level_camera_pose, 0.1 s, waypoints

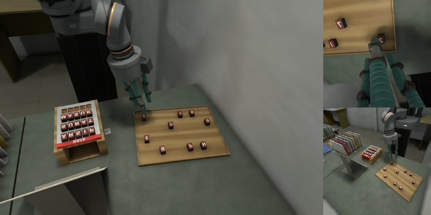R -40 482 492, 25 97 1, -72 20 -67, 38. Camera 562, 4 71 70, 100 -5 0
R490621373525597501428520433038

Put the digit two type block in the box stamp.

R492626373535593504411535470038
